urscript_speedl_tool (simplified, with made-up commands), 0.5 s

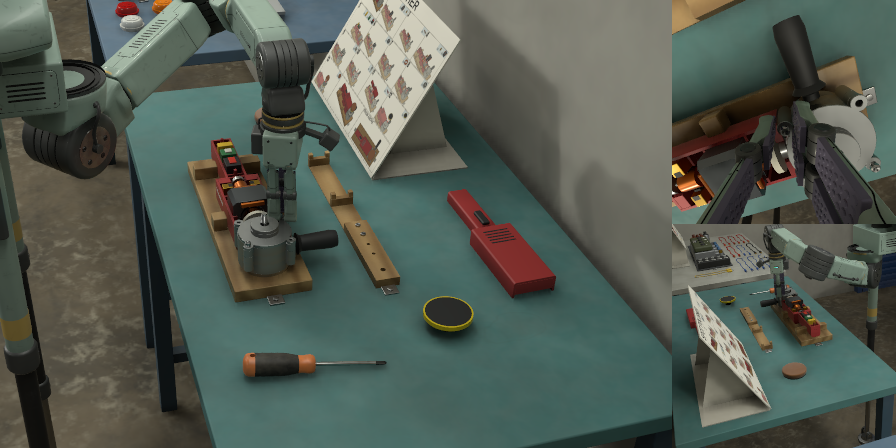R -58 871 1369, 0 100 0, -8 0 -100, 15. Base. Camera 974, 2 55 83, 100 -3 0

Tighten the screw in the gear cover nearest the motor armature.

speedl(in_tool([-0.005, -0.008, -0.001, 0.01, 0.00, -1.89]), a=5)
rq_move(225)
set_base([0.000, 0.000, 0.000])
